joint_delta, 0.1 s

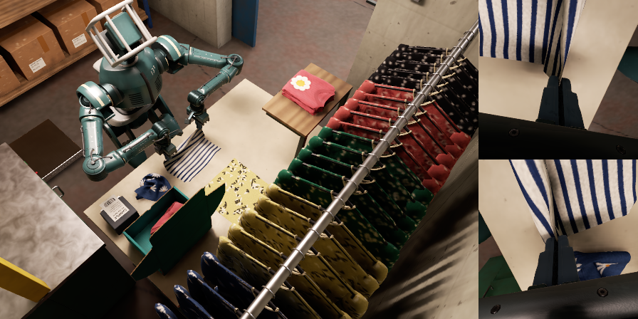R joints 83 39 -89 124 83 -90 -5, 347 -109 87, 1 0 -100, 100 1 1, 2. L joints 77 41 -84 129 81 -95 -2, 326 122 88, 0 1 -100, -100 -1 0, 2. Torso joints 353. Base. Camera 1176 -590 1501, -34 42 -84, 75 66 3

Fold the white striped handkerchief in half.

R497503498509498501506503 L501502494510500503508503 B500500500
